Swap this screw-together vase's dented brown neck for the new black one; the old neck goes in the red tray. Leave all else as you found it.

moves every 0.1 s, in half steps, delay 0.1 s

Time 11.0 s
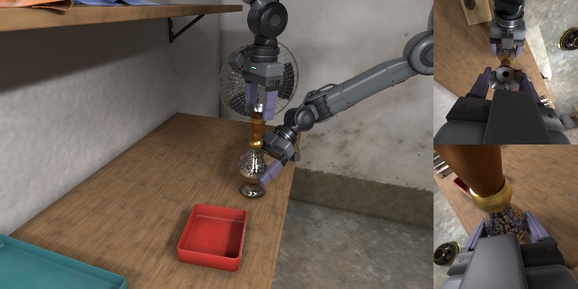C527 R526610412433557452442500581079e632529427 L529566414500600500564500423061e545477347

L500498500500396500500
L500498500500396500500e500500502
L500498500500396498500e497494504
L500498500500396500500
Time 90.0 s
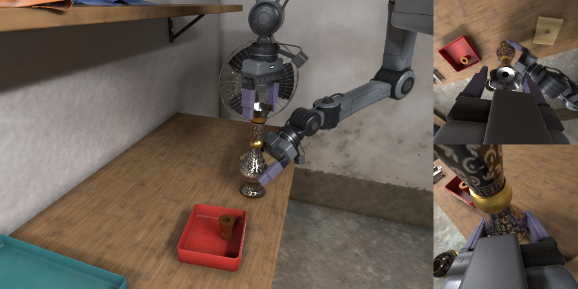C527 R526610413428558462453500588079e645559472 L529566415500600500576500565076e514470348

L500500500500558500500e502484509
L500500500500588500460
L500500500500602500490
L500502500500604500490e504476511
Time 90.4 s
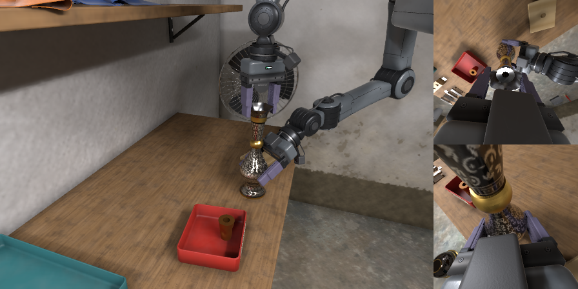C527 R526610413428558462453500588079e645559472 L529566415500600500598500519063e514466350

L498502500500604500490
L498502498500604500500
L498502500500604500500e504478509
L498502500500604500500
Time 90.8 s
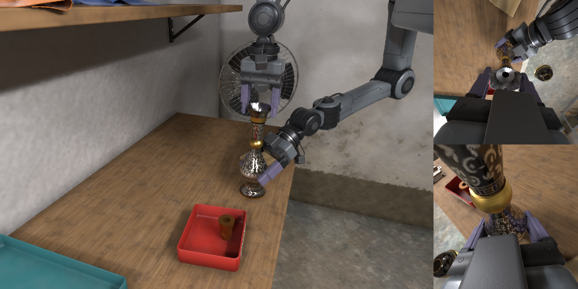C527 R526610413428558462453500588079e645559472 L529566415500600500582500443063e515461352

L498502500500602500500
L500502500500602500500e507472514
L500502500500604500500
L498502500500604500500
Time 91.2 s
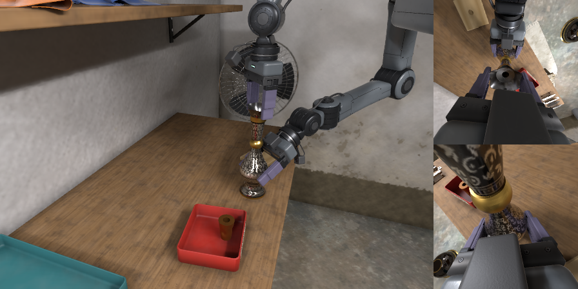C527 R526610413428558462453500588079e645559472 L529566415500600500517500401063e517455354

L498502500500604500500
L498502500500604500500e509474514
L500502500500604500500
L500502502500604500500
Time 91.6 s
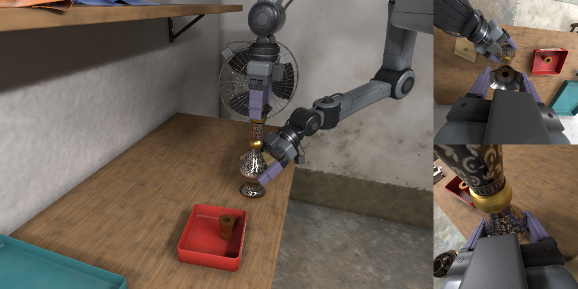C527 R526610413428558462453500588079e645559472 L529566414500600500441500419063e519450357

L500502502500602500500e512474521
L498502502500602500500
L500502502500604500500
L500502502500604500500e508488512
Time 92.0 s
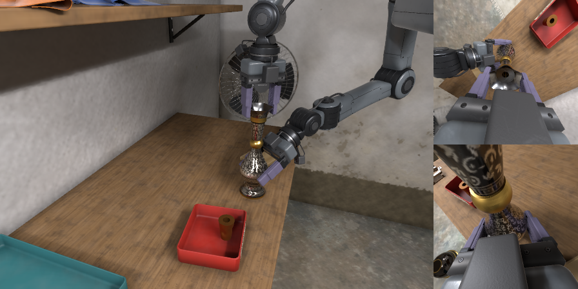C527 R526610413428558462453500588079e645559472 L529566414500600500401500485063e521444361

L500502502500604500500e503496505
L500502502500604498500
L500502502500604498500e500502502
L502502502500604498500e497504497
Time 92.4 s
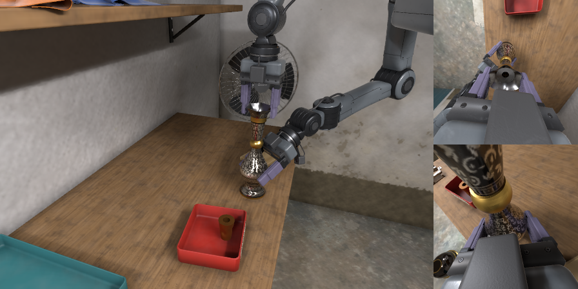C527 R526610413428558462453500588079e645559472 L529566414500600499421500561063e522443362

L502502502500604498500e497506497
L500502502500596498500
L500502500500560498500
hold
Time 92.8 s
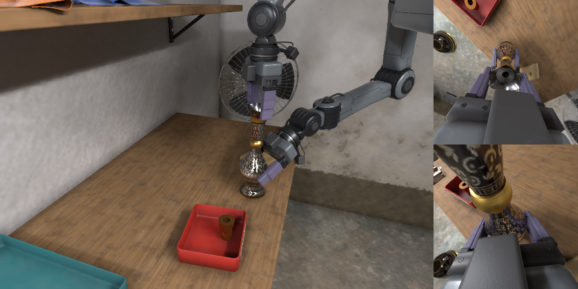C527 R526610413428558462453500588079e645559472 L529566415500600500481500598063e522443362

hold
hold
L500502500500496500513
L500502500500492500500
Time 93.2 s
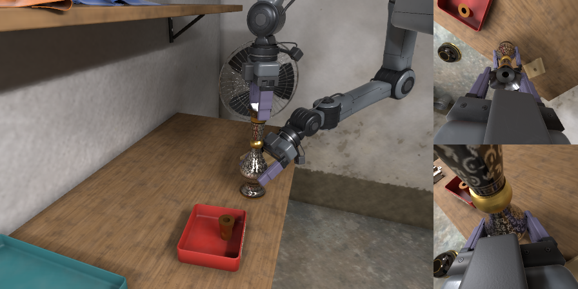C527 R526610413428558462453500588079e645559472 L529566415500600500484500599063e522443362

L500500500498484500500
L500500502500470500500
L500500500500440500500
L500500500498410500500
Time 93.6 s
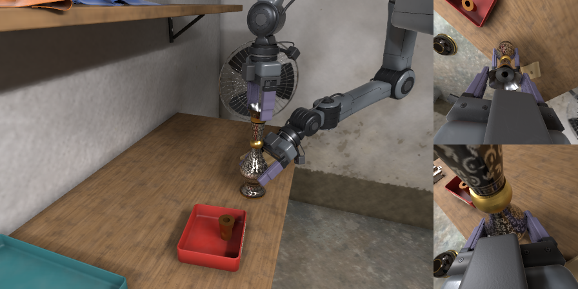C527 R526610413428558462453500588079e645559472 L529566415500600501459500591076e521445360

L500500500498398500500
L500500500500396502500
L500500500500396502500
L500500500500398500500e491520486
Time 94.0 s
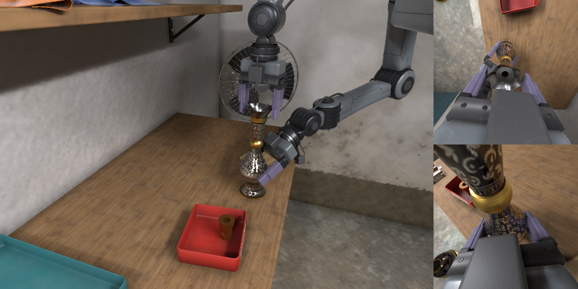C527 R526610413428558462453500588079e645559472 L529566415500600500406500535076e518451357

L498500500500398500500
L498500498500396500500
L500500500500396500500
L500500500500396500500e494524490
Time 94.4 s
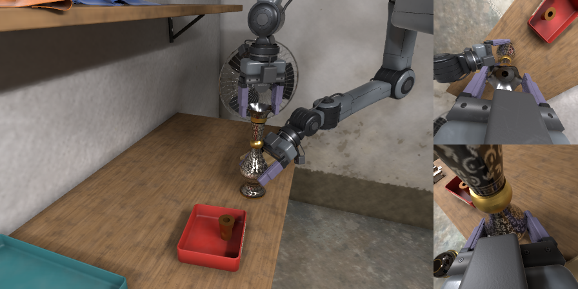C527 R526610413428558462453500588079e645559472 L529566415500600500410500457076e516456353

L500500500500396500500
L500500500500398500500
L500500500498398500500e497520497
L498500500498396500500
